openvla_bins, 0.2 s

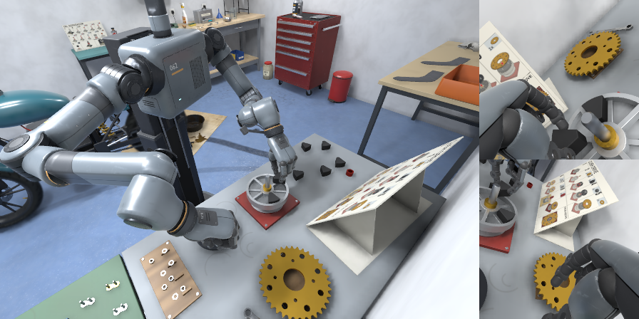R -43 188 518, 7 75 66, 98 -19 11, 20, tips 17 21 124, 26 72 125, 6 44 75, -13 40 66. L 137 51 756, 8 77 63, -48 -52 70, 11, tips 17 -28 124, 25 -67 125, 6 -45 66, -14 -43 58. Base. Camera 668, -6 -75 -66

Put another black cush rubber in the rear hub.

128 128 128 128 128 128 54 128 128 128 128 128 128 128 128 128 128 128 128 130 132 131 125 129 127 0 128 128 128 128 128 128 128 128 128 128 128 128 128 128 128
